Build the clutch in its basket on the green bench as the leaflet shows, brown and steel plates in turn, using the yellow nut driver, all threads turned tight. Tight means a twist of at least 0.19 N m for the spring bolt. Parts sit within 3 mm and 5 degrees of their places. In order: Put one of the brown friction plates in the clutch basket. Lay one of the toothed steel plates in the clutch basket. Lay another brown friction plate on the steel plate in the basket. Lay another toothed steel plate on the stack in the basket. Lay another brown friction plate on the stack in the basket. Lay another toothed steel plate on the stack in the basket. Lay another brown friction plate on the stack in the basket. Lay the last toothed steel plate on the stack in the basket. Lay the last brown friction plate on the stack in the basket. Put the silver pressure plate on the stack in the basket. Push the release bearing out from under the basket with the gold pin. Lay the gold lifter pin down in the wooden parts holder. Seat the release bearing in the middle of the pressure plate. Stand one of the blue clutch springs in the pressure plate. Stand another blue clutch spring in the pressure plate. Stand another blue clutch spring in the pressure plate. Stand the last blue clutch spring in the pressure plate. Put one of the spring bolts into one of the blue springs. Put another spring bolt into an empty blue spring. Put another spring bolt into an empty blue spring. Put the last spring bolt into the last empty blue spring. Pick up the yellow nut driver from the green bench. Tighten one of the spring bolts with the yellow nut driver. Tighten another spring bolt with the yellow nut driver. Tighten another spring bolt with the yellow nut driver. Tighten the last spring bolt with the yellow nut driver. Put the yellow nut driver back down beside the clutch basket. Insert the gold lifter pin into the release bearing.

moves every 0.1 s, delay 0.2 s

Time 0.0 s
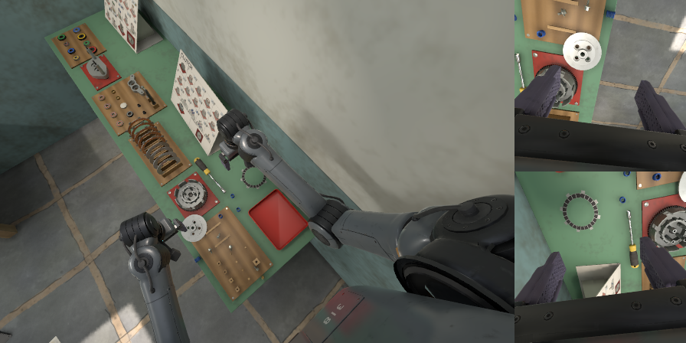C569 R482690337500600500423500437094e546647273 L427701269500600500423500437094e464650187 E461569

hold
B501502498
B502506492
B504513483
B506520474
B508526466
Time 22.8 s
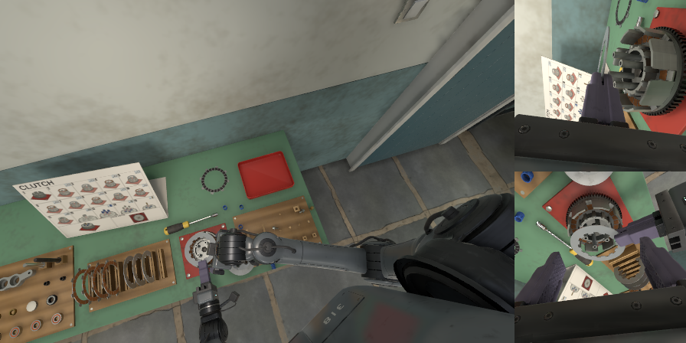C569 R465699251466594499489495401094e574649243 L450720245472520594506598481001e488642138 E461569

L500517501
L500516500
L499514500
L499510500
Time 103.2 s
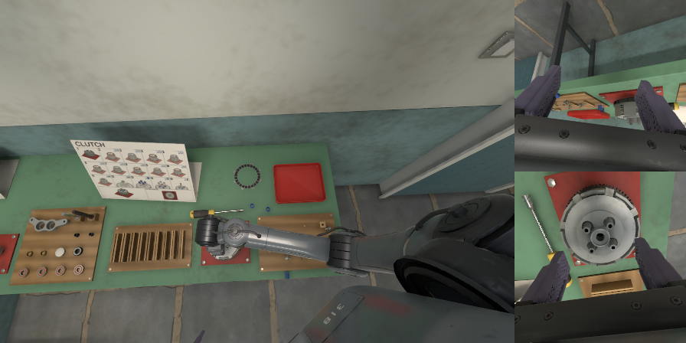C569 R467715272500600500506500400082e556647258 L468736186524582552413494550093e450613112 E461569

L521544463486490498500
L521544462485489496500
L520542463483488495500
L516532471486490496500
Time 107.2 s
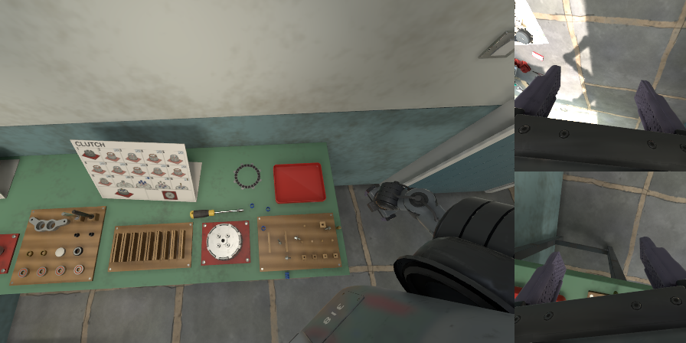C569 R614717304528596509542496409093e624619228 L465744152532592477515519597093e463624119 E461569

L502499510499494505500
L504499522497487510500
L507498534497481515500e526503501
L508497542498476519500
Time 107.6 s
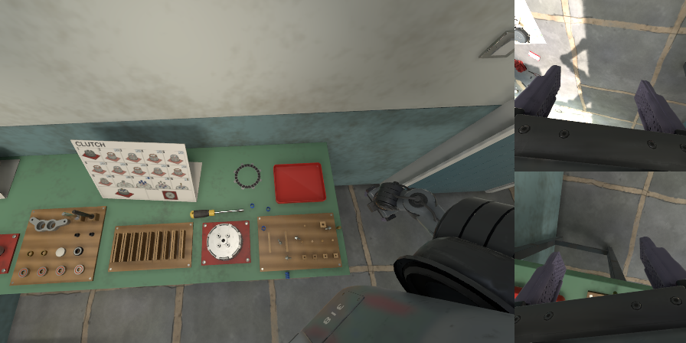C569 R614717304528596509542496410093e624619228 L466744157528594478505522598093e466625119 E461569

L509497543500475519500
L508498543504476518500
L506498545508476517500
L506498546512476515500
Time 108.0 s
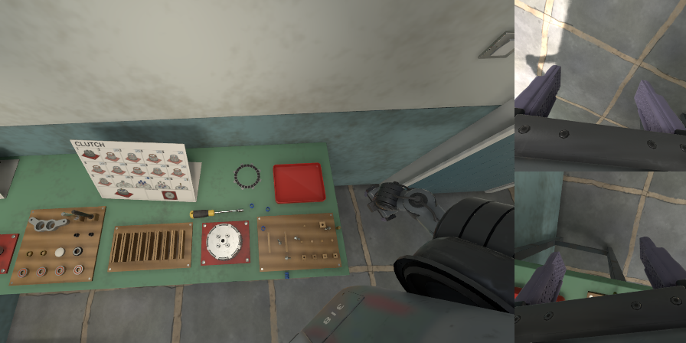C569 R614717304528596509542496410093e624619228 L469743175508598485464517592093e474626120 E461569

L506499548517476511500
L506500551523475508500
L505502549526476504500
L504502545528478499500
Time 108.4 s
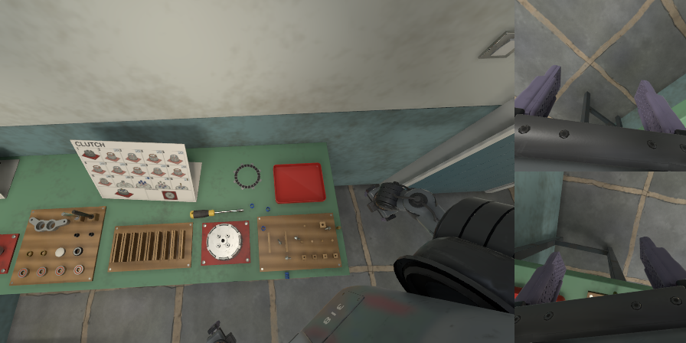C569 R614717304528596509542496410093e624619228 L472742196493599510432488572093e479628123 E461569

L502502541530480494500
L502502536530482490500
L502502531530484486500
L501501528530485484500
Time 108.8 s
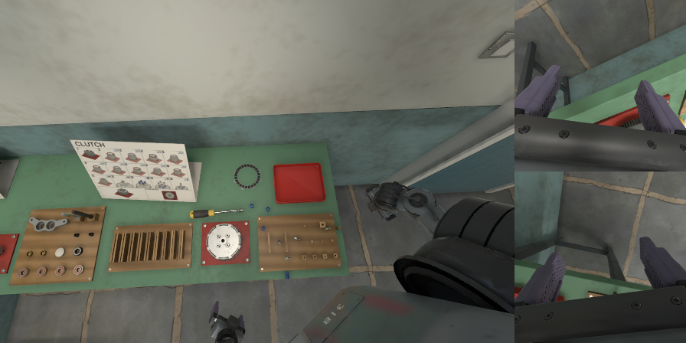C569 R614717304528596509542496410093e624619228 L473744214491588547412471538093e486630126 E461569

L499501525528486482500
L500501522527488481500
L499500516521491484500
L499500509514494489500
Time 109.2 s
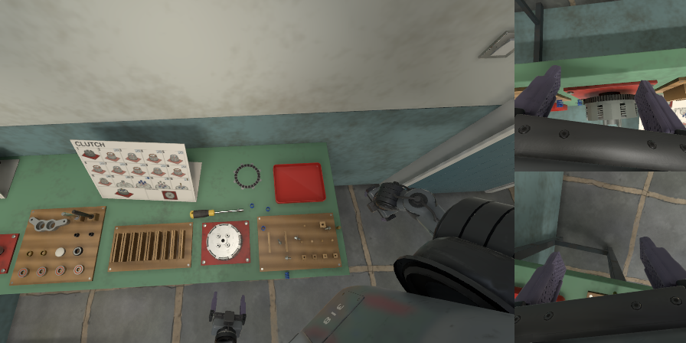C569 R614717304528596509542496410093e624619228 L474744226497562578401485508093e484635134 E461569

L500500504507497494500
hold
hold
hold
